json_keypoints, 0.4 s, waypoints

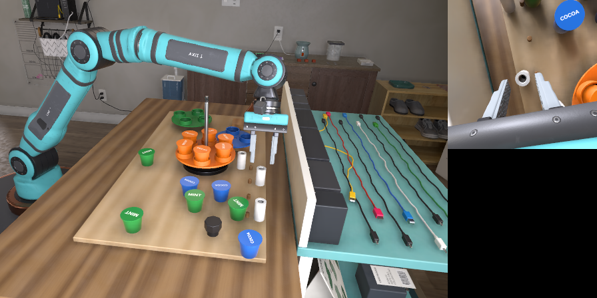R 926 -383 86, -3 -34 -94, -100 9 0, 41. Camera 820 -1137 492, 0 89 -45, 100 2 4
{"arm": {"points": [929.9, -342.3, 199.0, 956.6, -386.1, 86.3, 896.1, -380.4, 86.2]}}

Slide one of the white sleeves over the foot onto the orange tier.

{"arm": {"points": [930.4, -341.9, 170.0, 957.1, -385.5, 57.3, 896.6, -380.1, 57.2]}}
